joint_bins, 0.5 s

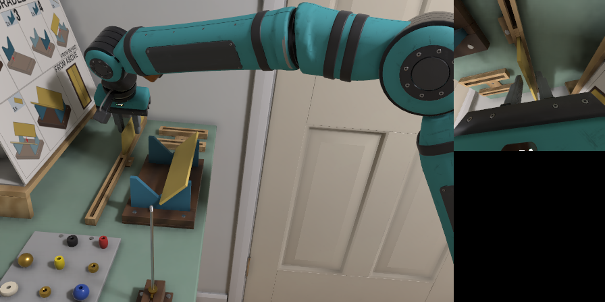R joints 31 26 79 -25 67 74, 777 -523 857, -5 -42 -91, 99 -11 0, 28. Camera 645 333 1283, -11 -87 -49, -99 8 8

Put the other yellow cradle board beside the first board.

128 128 127 128 129 127 1
